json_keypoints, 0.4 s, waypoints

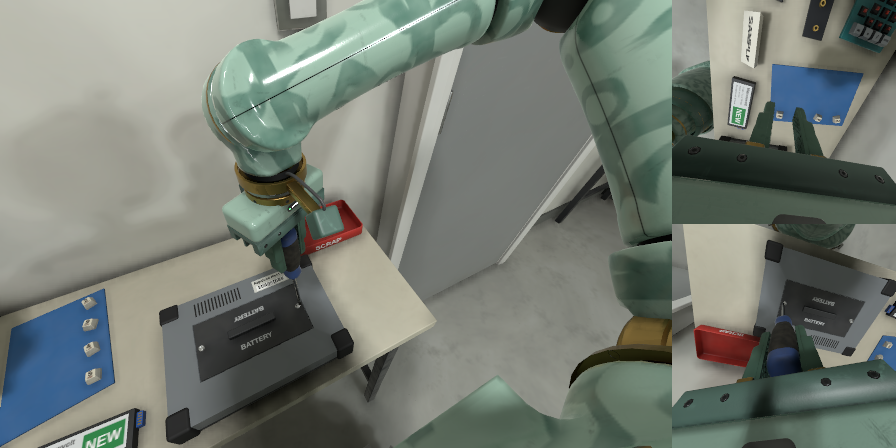R 400 -79 201, 2 1 -100, -46 89 0, 29. L 443 359 170, 1 -1 -100, 100 0 1, 24. Base. Camera 165 -36 505, 61 -31 -73, -45 -89 0
{"right": {"points": [397.4, -80.2, 320.8, 411.3, -101.2, 200.9, 388.5, -57.6, 200.7]}, "left": {"points": [442.2, 360.4, 289.7, 465.3, 359.3, 169.8, 420.8, 359.3, 169.5]}, "base": [0.0, 0.0, 0.000]}

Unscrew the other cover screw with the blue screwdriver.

{"right": {"points": [398.8, -78.0, 316.3, 409.9, -78.4, 196.4, 389.7, -75.1, 196.3]}, "left": {"points": [442.0, 360.2, 289.9, 465.7, 359.6, 170.2, 421.3, 359.5, 169.6]}, "base": [0.3, -0.4, 0.000]}
